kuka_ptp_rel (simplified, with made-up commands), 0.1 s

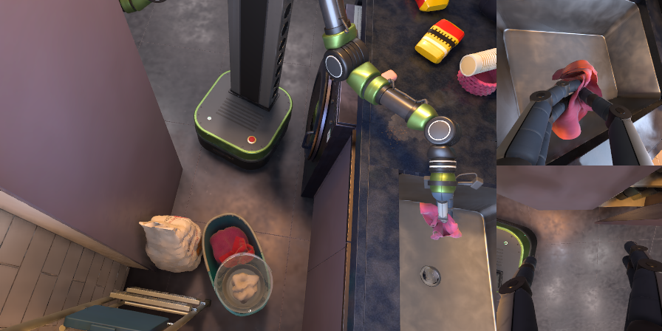R joints 53 9 66 13 -107 11, 338 -498 681, 14 -6 -99, 40 -91 11, 126, tips 0 -75 146, 12 74 147, -12 74 147. L joints 65 34 72 45 -52 99, 458 872 1016, 29 55 -78, 93 2 36, 0, tips 0 6 146, 12 -6 148, -12 -6 148. Torso joints 656. Camera 948 514 1920, -36 -18 -92, -49 87 2

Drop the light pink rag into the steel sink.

L: PTP_REL {A1 0.15, A2 0.36, A3 -3.65, A4 3.12, A5 2.25, A6 -3.00}
